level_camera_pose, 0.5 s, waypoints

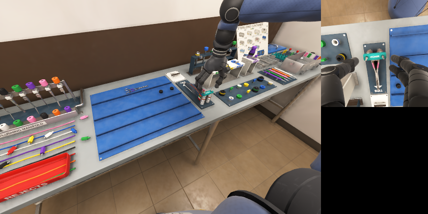R 266 420 589, 0 100 1, -96 0 -29, 86, tips 0 -55 177, 15 54 179, -15 53 178. Base. Head -14 44. Camera 538, 0 70 71, 100 0 0
R567605397500600501404500471086t500500500i500500500m500500500 B500500500 E500500

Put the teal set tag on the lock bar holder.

R566612397499600500404499471086t500499500 E501500
